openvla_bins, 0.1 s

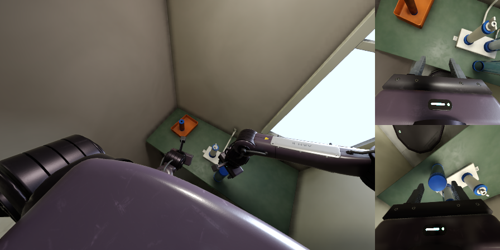R 194 232 651, 0 57 82, -46 -73 51, 71. L -14 166 707, 19 12 98, 93 30 -22, 61. Base. Camera 850, 0 -57 -82

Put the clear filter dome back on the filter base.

128 134 138 128 123 121 163 128 128 128 128 128 128 141 128 128 128
